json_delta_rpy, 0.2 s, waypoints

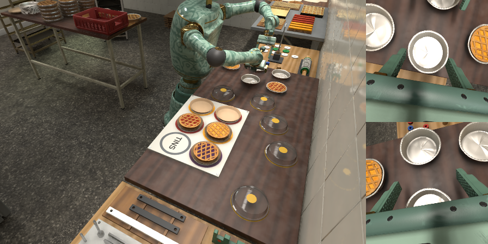R 479 -56 66, 1 72 -70, 100 0 2, 110. L 480 90 98, 1 -50 -86, -100 -1 0, 80. Base. Camera 662 -1465 790, -33 67 -66, 89 45 0

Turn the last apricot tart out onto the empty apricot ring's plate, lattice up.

{"right": {"position": {"x": 0.3, "y": -0.1, "z": -0.1}, "rotation": {"roll": -0.6, "pitch": 0.2, "yaw": 0.2}}, "left": {"position": {"x": 0.1, "y": 0.4, "z": -0.4}, "rotation": {"roll": 0.0, "pitch": 0.7, "yaw": 0.0}}, "base": {"forward": -34.0, "left": 0.6, "turn_left": -0.1}}
